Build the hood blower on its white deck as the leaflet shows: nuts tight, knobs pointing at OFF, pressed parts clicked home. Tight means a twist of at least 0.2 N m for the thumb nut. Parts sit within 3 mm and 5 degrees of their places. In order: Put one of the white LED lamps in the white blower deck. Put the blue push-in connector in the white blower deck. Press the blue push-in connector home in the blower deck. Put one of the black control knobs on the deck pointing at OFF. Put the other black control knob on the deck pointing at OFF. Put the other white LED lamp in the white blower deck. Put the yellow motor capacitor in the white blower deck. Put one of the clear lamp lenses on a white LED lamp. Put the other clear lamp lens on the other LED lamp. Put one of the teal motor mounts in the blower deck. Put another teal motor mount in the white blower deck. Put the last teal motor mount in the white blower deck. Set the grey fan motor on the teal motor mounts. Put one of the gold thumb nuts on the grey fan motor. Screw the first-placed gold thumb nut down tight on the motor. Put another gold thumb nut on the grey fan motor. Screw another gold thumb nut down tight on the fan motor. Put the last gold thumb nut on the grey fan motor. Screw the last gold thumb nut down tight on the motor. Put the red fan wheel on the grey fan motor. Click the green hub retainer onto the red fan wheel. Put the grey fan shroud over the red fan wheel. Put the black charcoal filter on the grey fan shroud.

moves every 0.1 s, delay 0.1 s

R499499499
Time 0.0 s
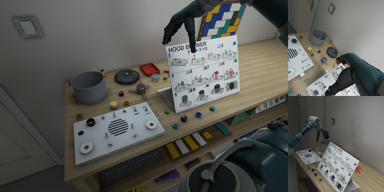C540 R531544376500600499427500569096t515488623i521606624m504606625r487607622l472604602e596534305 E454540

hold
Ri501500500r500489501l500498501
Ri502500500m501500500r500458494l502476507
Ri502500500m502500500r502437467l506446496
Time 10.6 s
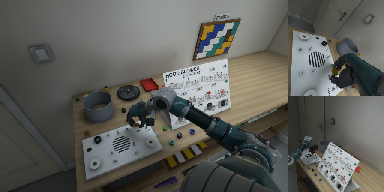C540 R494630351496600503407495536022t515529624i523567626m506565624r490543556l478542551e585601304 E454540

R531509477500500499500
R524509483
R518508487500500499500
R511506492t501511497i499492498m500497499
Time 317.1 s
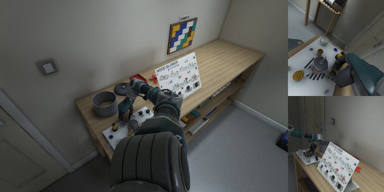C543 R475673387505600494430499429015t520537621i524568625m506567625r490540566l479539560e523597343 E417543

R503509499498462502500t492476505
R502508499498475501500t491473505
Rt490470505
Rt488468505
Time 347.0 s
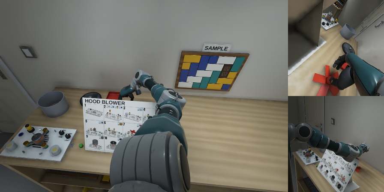C543 R472665412502600500400502501032t515523624i524570625m506570625r490541566l479539559e525596341 E417543

hold
hold
R501498497
hold
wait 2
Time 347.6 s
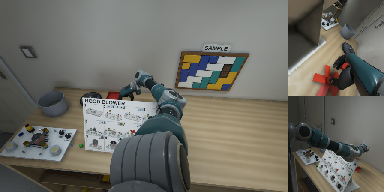C543 R472665412501600500400501501032t515523624i524570625m506570625r490541566l479539559e526596341 E417543

Re497493505
Re500485508
R500499498500500500500e499481510
Re498481510
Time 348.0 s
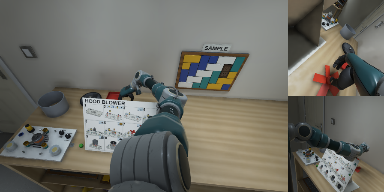C543 R472665412502600500400502501032t515523624i524570625m506570625r490541566l479539559e527593342 E417543

R500499497e497481510
Re496482509
R499498497e493483509
Re492484508
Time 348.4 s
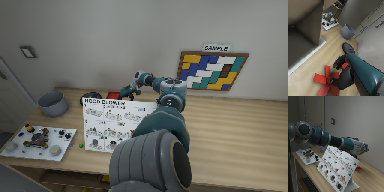C543 R472665412502600500400502502032t515523624i524570625m506570625r490541566l479539559e527584346 E417543

R500499497500500501500e490485508
Re489487508
Re489487506
R501498496499500500500e488488505
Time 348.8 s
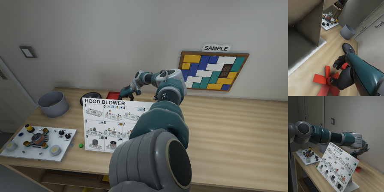C543 R472665412501600500400501501032t515523624i524570625m506570625r490541566l479539559e524576349 E417543

Re489492504
R501498496500500500500
hold
hold
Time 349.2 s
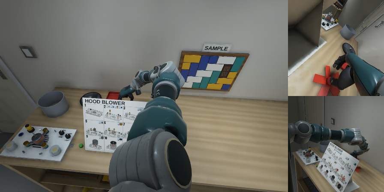C543 R472666412501600500400501501032t515523624i524570625m506570625r490541566l479539559e521572351 E417543

R501497496
B500497500
B500490500
B500482500
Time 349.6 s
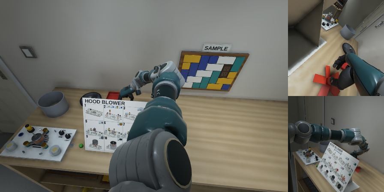C543 R472665412501600500400501501032t515523624i524570625m506570625r490541566l479539559e521572351 E417543

B500480500
B500486500
hold
hold
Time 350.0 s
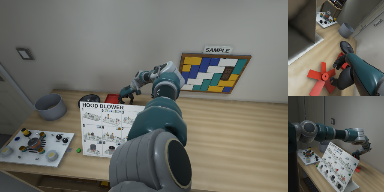C543 R472666412501600500400501501032t515523624i524570625m506570625r490541566l479539559e521572350 E417543

hold
hold
hold
hold
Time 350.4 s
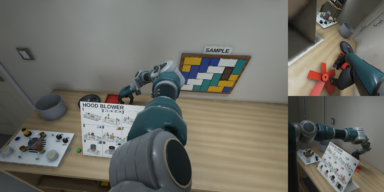C543 R472665412501600500400501501032t515523624i524570625m506570625r490541566l479539559e521571352 E417543

hold
hold
hold
R506509494
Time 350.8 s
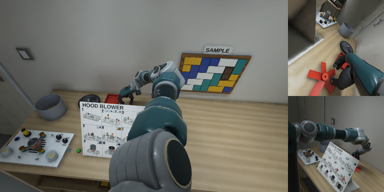C543 R472666412501600500400501501032t515523624i524570625m506570625r490541566l479539559e521572351 E417543

R510521492e505531491
R509525493e501538489
R505522495e494534490
R502516496501500500500e490526493
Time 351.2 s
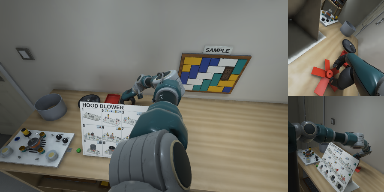C543 R475673411501600500400501501032t515523624i524570625m506570625r490541566l479539559e522580349 E417543

R501511496e491519495
R500504497
R501501497
hold
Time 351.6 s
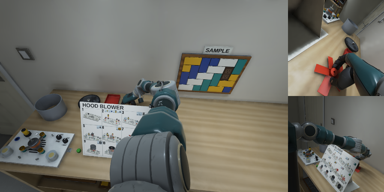C543 R475679410501600500400501501032t515523624i524570625m506570625r490541566l479539559e521588346 E417543

R501498497t500502500i500497500m500497500
Rt500508500i500491500m500491500
Rt500501500i500499500m500499500
Rt501507499i499497499m500497499r500500499l500500499
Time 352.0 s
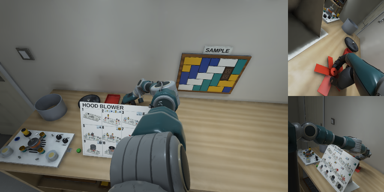C543 R475679410501600500400501501026t515526624i524567626m506567625r490541566l479539559e520588346 E417543

Rt501513497i499494498m500496498r500500497l500500497
Rt502518495i499491497m500491497
Rt501515496i499490498r500500497l501500497
Rr500500497l501501498
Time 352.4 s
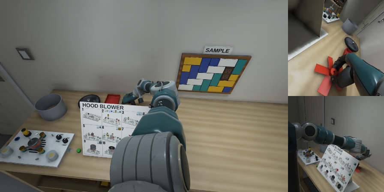C543 R475679410501600500400501501019t515531624i524566625m506564624r490541564l479539557e520588346 E417543

Rt501509498i499493499m500497499l501501498
Ri499493498r500500497l500500498
Rl500500498
Rr500501497l500500498
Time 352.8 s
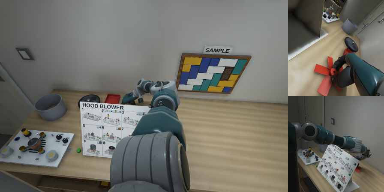C543 R475679410501600500400501501019t515530624i524565626m507563624r490540561l479540554e520588346 E417543

hold
R501497496r500501498l500501498
R501497495
Rr500501498
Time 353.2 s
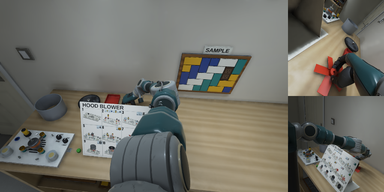C543 R475679410501600500400501501019t515530624i524565625m507563624r490541558l479541552e521588346 E417543

hold
hold
R496483496
R488468494e514482505
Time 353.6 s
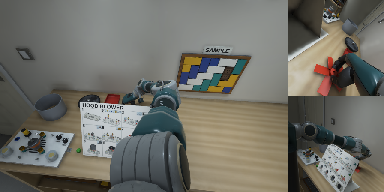C543 R475679410501600500400501501019t515530624i524565625m507563624r490542556l478541551e521587346 E417543

R474464493t502511497r499501499l500501500e507483505
R461470492e493487507
R452474493499500500500e481488508
R451476494e476491508
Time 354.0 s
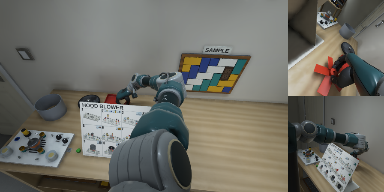C543 R464667408501600500400501501019t515530624i524565625m507563624r490543556l478542551e524578349 E417543

R452476494e475492507
R453477492e475495505
R453477489
R452477487
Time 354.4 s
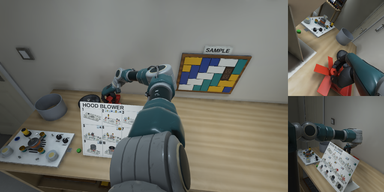C543 R444658406501600499400501501019t515530624i524565625m507563624r489543556l478542551e515574352 E417543

R452477485t501510497
R451477483
R451477481500500501500
R451479479
